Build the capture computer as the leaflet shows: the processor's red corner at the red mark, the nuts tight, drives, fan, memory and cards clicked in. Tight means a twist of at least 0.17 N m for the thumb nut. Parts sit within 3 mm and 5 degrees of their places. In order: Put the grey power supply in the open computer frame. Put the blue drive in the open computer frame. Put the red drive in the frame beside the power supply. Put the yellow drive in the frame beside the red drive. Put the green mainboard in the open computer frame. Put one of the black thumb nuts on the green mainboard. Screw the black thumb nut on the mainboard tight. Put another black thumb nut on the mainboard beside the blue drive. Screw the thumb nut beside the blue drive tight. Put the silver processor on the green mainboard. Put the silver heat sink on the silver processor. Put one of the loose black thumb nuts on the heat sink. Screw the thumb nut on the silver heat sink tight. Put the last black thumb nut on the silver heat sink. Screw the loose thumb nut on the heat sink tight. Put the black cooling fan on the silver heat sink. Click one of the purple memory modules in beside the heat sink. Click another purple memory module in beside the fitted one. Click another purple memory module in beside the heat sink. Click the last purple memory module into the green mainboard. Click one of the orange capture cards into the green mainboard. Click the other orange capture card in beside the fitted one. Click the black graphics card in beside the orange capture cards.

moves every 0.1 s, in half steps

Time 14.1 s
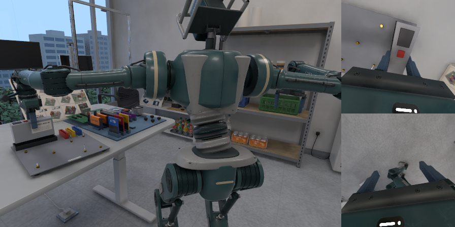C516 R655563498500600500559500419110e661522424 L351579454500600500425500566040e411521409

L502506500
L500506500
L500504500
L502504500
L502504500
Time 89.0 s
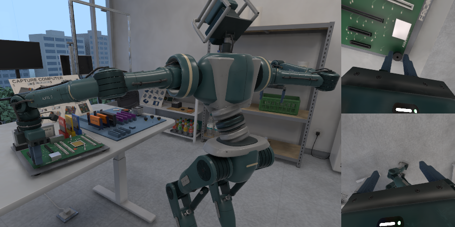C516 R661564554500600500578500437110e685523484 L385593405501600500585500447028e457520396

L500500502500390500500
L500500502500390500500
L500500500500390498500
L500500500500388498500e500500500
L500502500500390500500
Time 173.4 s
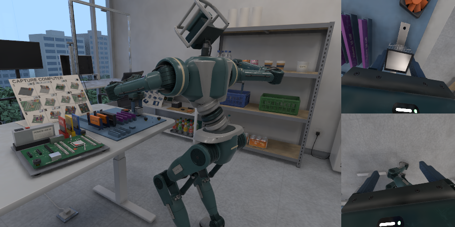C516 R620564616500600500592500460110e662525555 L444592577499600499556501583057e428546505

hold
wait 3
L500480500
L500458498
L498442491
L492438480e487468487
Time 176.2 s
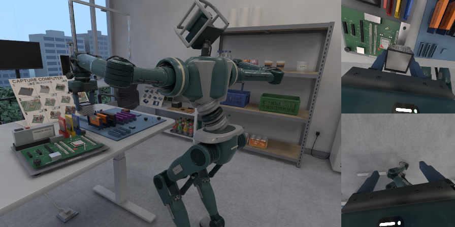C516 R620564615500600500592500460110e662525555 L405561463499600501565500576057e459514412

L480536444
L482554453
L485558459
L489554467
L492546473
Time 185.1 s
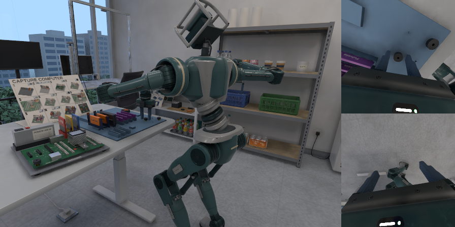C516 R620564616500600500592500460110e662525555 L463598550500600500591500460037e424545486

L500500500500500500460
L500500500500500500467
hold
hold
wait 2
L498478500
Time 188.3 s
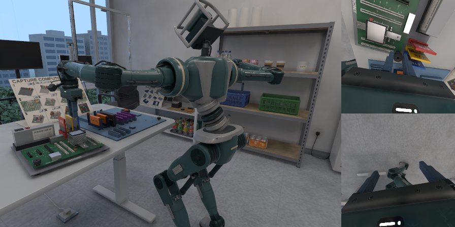C516 R620564616500600500592500460110e662525555 L389571466500600500420500559023e448518420

L485554466500484500500
L489560477500490500500
L492552484500492500500
L495540488
L497522493500498502500
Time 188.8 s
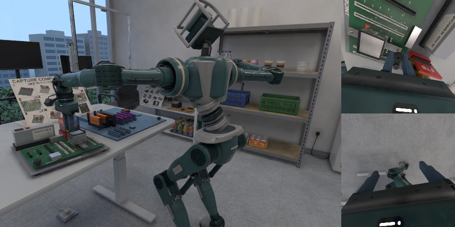C516 R620564616500600500592500460110e662525555 L387584460500600500415500553023e448518419

hold
L500500500500500500500
hold
hold
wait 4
L501502502
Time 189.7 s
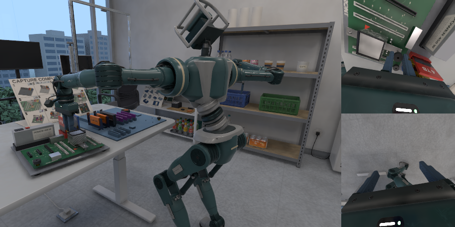C516 R620564616500600500592500460110e662525555 L387584460500600500415500552023e449517419

L501504502
L500508500
L500508500
L500508500
L500510500
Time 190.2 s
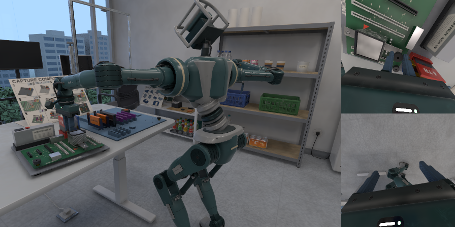C516 R620564616500600500592500460110e662525555 L387586461500600500415500552023e448518420

L500510500
L500508502
L500506500
L500506500
L500508500
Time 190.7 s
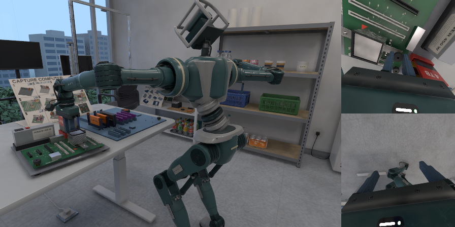C516 R620564616500600500592500460110e662525555 L387588461500600500415500552023e448518420

L500508500
L500506500
L500506502
L500504502
hold
L500500500
L500500502
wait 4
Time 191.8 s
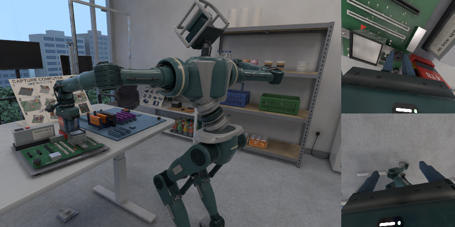C516 R620564616500600500592500460110e662525555 L387589461500600499415500552023e448518420

L500500502502506500500
L500502502502544500500
L500502502502586500500
L500502502502604500500
L500502502502606500500
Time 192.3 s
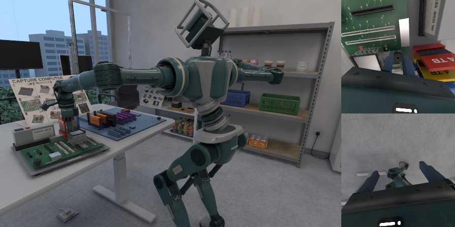C516 R620564616500600500592500460110e662525555 L387589461500600500453500588023e448518420

L501502502501606502500
L501502502501606502500
L501502502500608500500
L502502500500610500500e500508498
L502502500500608500500
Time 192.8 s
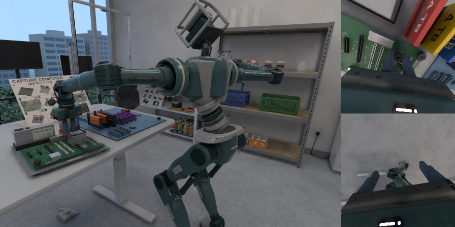C516 R620564616500600500592500460110e662525555 L387590461500600501550500586023e448518420

L500502500500608500500
L500502500500606502500
L500502500500606502500
L500502500500608502500
L500502500500608502500
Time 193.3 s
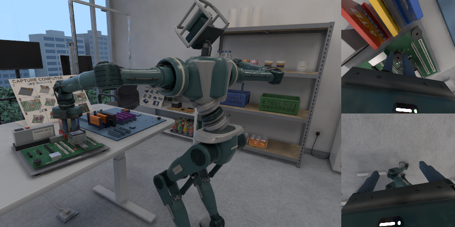C516 R620564616500600500592500460110e662525555 L387590461500600501600500493023e448518420

L500502500500608502500
L500502500500608502500
L498502500500606502500e503508497
L498502500501608502500
L498502500501608502500
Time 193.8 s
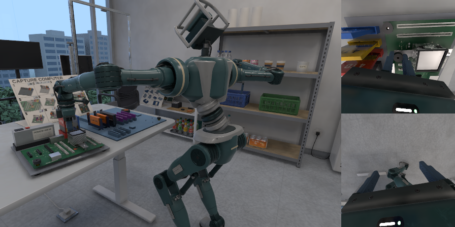C516 R620564616500600500592500460110e662525555 L387590461501600500546500411023e448519420

L498502500501606502500
L498502500501606502500
L498502501501598502500
L498502501501564502500
hold
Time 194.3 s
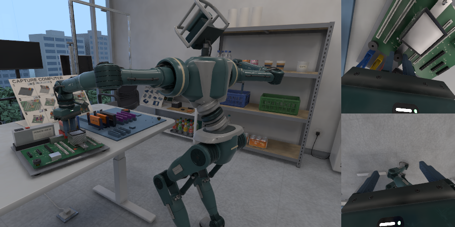C516 R620564616500600500592500460110e662525556 L387590461500600501470501405023e448518420

hold
hold
L498502501500452500510
L498500501500402500505
L500500500500384498500
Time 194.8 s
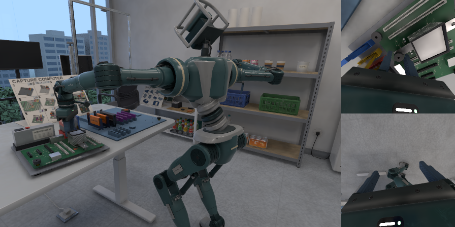C516 R620564616500600500592500460110e662525555 L387590461500600500516500401029e448518420

L500500500500386498500
L500500500500384500500e503504497
L500500500500384500500
L500498500500386498500
L500500500500386498500
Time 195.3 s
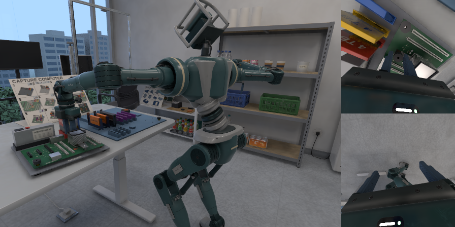C516 R620564616500600500592500460110e662525555 L387590461500600501591500459028e448518420

L500500500500386498500
L500500500500384498500
L500500500500382500500
L500500500500384500500e503506497
L500500500500386498500
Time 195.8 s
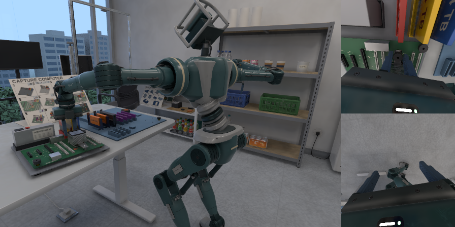C516 R620564616500600500592500460110e662525555 L387590461500600500578500562028e448518420

L500500500500384498500
L500500500500384498500
L500500500500386498500
L500500500500386498500
L500500500500384500500
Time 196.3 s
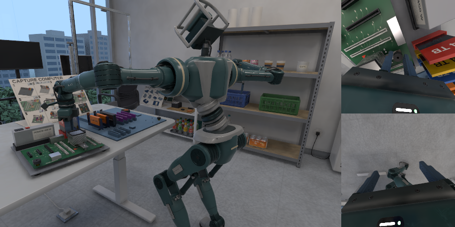C516 R620564616500600500592500460110e662525555 L387590461500600501470499595028e448517420

L500500500500386500500
L500500500500386498500
L500500500500384498500e500508498
L500500500500384498500
L500500500500384500500
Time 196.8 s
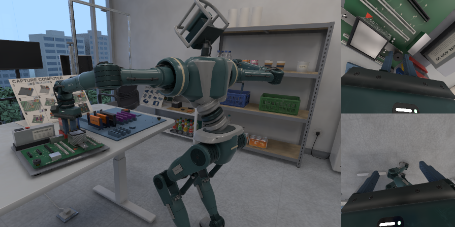C516 R620564616500600500592500460110e662525555 L387590461500600501401500517028e448518420

L500500500500384500500
L500500500500386498500
L500500500500392498500
L500500500500434500500
L500500500500476500500
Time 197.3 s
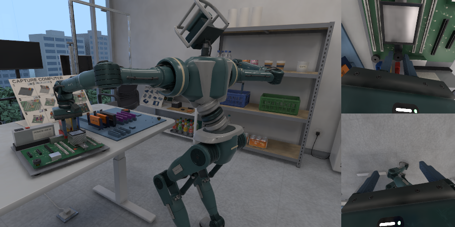C516 R620564616500600500592500460110e662525555 L387590461500600501422500438028e448517420

hold
hold
L500500500500548502472
L500500500500598502500
L500500500500614500500
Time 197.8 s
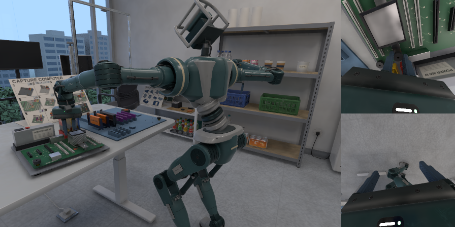C516 R620564616500600500592500460110e662525555 L387590461500600501402500479023e448517420

L500500500500616500500e500508498
L500500500500616502500
L500500500500614502500
L500500500500618502500
L500500500501618502500
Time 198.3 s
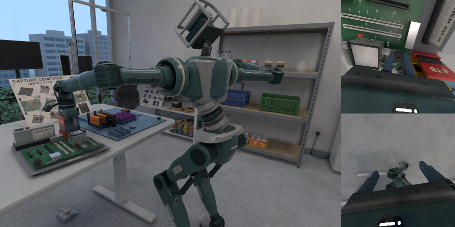C516 R620564616500600500592500460110e662525555 L387590461500600500437500578023e448518420

L498500500501614502500
L498500500500616502500
L498500501500616502500
L500500502500614500500e500504500
L500500502500616502500
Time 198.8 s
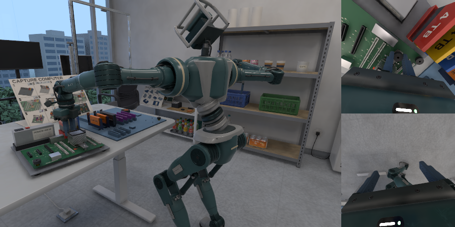C516 R620564616500600500592500460110e662525555 L387590461500600501540499592022e448517420

L500500502500616502500
L500500500500616502500
L500500502500616502500
L500500502500616502500e500506498
L500500502501616502500
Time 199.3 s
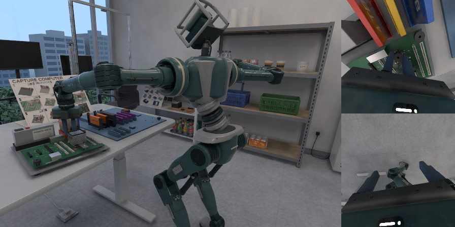C516 R620563616500600500592500460110e662525555 L387590461501600500600499506022e448518420

L500500502501616502500
L500500502501614502500
L500500502501614502500
L500500502501616502500
L500500502501618502500
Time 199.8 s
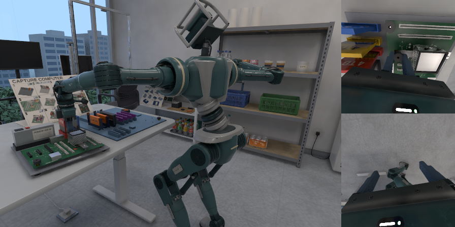C516 R620564616500600500592500460110e662525555 L387590461501600500552500414022e447518420

L500500502501616502500e503506497
L500500502501616502500
L500500502501606502500
L500500502501568502500
hold
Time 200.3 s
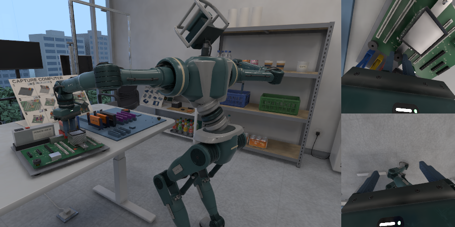C516 R620564616500600500592500460110e662525555 L387590461500600500470500405022e448518420

hold
hold
L500500502502452500510
L500500502502402500506
L500500498500386498500
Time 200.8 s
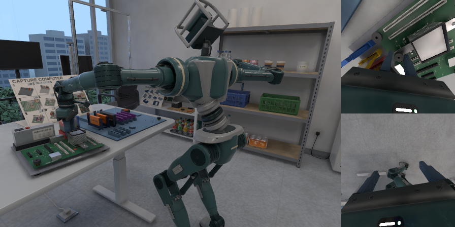C516 R620564616500600500592500460110e662525555 L387590461500600501516501401028e448518420

L500500498500384498500
L500500500500384498500
L500500500500386498500e500508498
L500500500500384500500
L500500500500382500500
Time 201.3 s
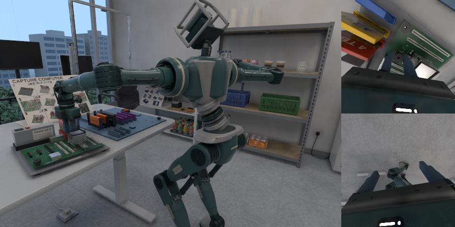C516 R620564616500600500592500460110e662525555 L387590461499600501595501469028e448518420

L500502498500384498500
L500500500500386498500
L500500500500386498500
L500500500500386498500
L500500500500384498500
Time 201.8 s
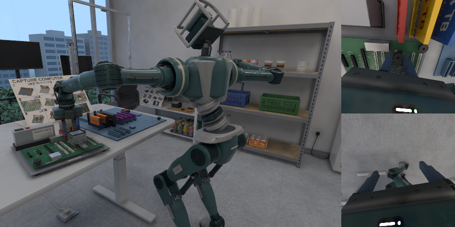C516 R620564616500600500592500460110e662525555 L387590461500600501578500562028e448517420

L500500500500386498500
L500500500500384498500e500508498
L500500500500384498500
L500500502500386498500
L500500500500384498500
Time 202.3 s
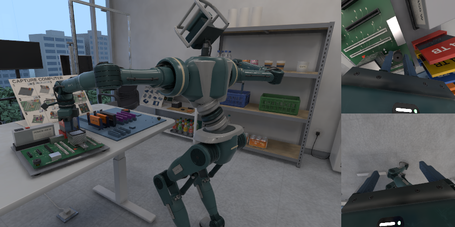C516 R620564616500600500592500460110e662525555 L387590461500600501470499595028e448518420

L500500500500384500500
L500500498500386500500
L500500500500386498500
L500500500500384498500
L500500502500384498500
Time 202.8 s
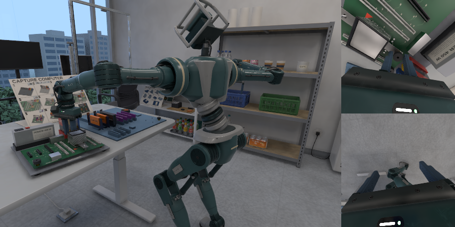C516 R620564616500600500592500460110e662525555 L387590461500600500401500517028e448517420

L500500500500384500500
L500500500500386500500e503506497
L500500500500394498500
L500500500500432498500
L500500500500476500500
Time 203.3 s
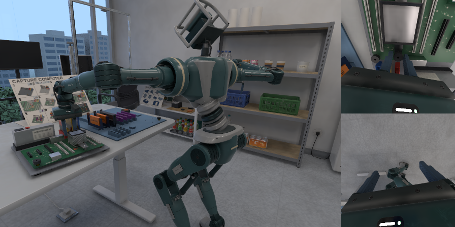C516 R620564616500600500592500460110e662525555 L387590461500600501422501438028e448518420

L500500500
hold
hold
hold
L500500500500548500472
L500500500500596502500
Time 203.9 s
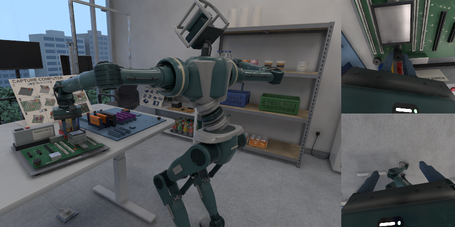C516 R620564616500600500592500460110e662525555 L387590461500600501409500459023e448517420

L500500500500614502500
L500500500500616502500
L500500500500616502500
L500500500500616502500
L500500500500616502500
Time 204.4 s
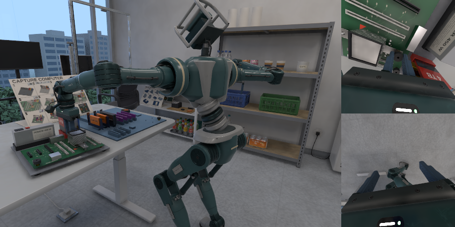C516 R620564616500600500592500460110e662525555 L387590461501600501415500553022e448517420

L500500500500616502500e503506497
L498500500501616502500
L498500501501614502500
L498500501501616502500
L498500501501614502500
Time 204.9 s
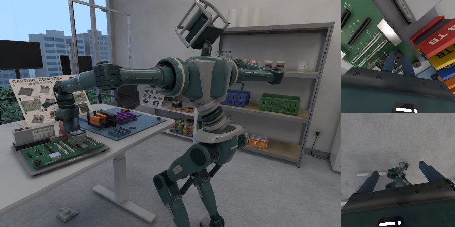C516 R620564616500600500592500460110e662525555 L387590461501600500519500598022e447518420

L500500502501614502500
L500500502503616503500
L500500502503616503500e505504495
L500500502501616502500
L500500502501616502500
